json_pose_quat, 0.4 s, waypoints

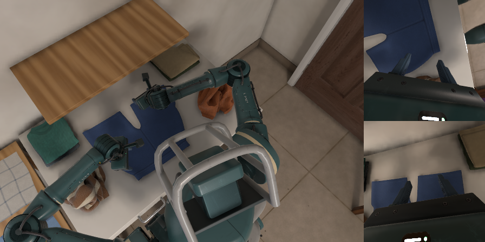R 550 -150 917, 68 -3 -74, -3 -100 1, 67. L 366 63 917, -1 -19 -98, -78 61 -11, 67. Base. Camera 7 129 1891, 31 -30 -90, -68 -73 1
{"right": {"position": [0.550, -0.150, 0.917], "rotation": [0.009, 0.932, -0.013, 0.363], "gripper": 0.067}, "left": {"position": [0.366, 0.063, 0.917], "rotation": [0.045, 0.434, -0.896, 0.084], "gripper": 0.067}, "base": [0.000, 0.000, 0.000]}

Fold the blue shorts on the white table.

{"right": {"position": [0.570, -0.094, 0.892], "rotation": [0.000, 0.932, 0.010, 0.362], "gripper": 0.061}, "left": {"position": [0.355, 0.066, 0.890], "rotation": [0.063, 0.513, -0.850, 0.098], "gripper": 0.061}}
